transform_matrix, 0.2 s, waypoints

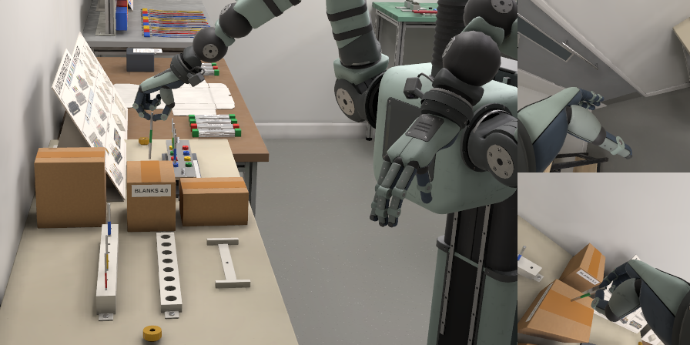R 458 -417 228, 10 -8 -99, 77 -62 13, 0, tips 15 30 91, 16 44 92, 5 36 59, -8 34 52. L 470 383 329, 0 0 -100, -97 -23 1, 81, tips 13 10 103, 18 -89 104, 3 -89 105, -11 -90 102. Base. Camera 1155 1148 718, -49 -80 -33, -86 51 4
right matrix: 0.630 0.770 0.100 0.458 0.777 -0.625 -0.081 -0.417 0.000 0.129 -0.992 0.228; gripper: 0.000; thumb: 0.015 0.030 0.091; index: 0.016 0.044 0.092; middle: 0.005 0.036 0.059; ring: -0.008 0.034 0.052
left matrix: 0.228 -0.974 -0.005 0.470 -0.974 -0.228 -0.004 0.383 0.003 0.006 -1.000 0.329; gripper: 0.081; thumb: 0.013 0.010 0.103; index: 0.018 -0.089 0.104; middle: 0.003 -0.089 0.105; ring: -0.011 -0.090 0.102
base: 0.000 0.000 0.000

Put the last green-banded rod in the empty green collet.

right matrix: 0.759 0.647 0.079 0.392 0.651 -0.752 -0.101 -0.485 -0.006 0.128 -0.992 0.217; thumb: 0.014 0.032 0.089; index: 0.016 0.043 0.091
left matrix: 0.222 -0.975 -0.007 0.470 -0.975 -0.222 -0.002 0.382 0.001 0.007 -1.000 0.329
base: 0.001 0.000 0.000
